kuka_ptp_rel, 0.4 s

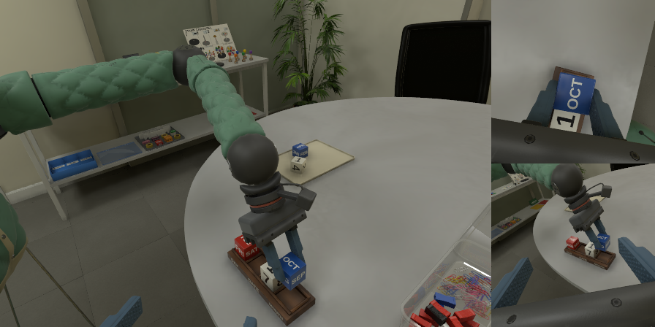R joints 14 40 13 134 -79 75 -24, 578 -274 267, 35 90 -28, 93 -36 1, 110. L joints 93 29 -98 110 -101 59 24, 727 -94 99, 21 -37 -90, -87 -49 0, 39. Torso joints 538. Base. Camera 631 -442 535, 8 86 -51, 99 -13 -7

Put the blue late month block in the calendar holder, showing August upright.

L: PTP_REL {A1 -0.34, A2 -0.11, A3 0.21, A4 -0.14, A5 0.28, A6 -0.63, A7 -1.66}
L: GRIP(0.4)
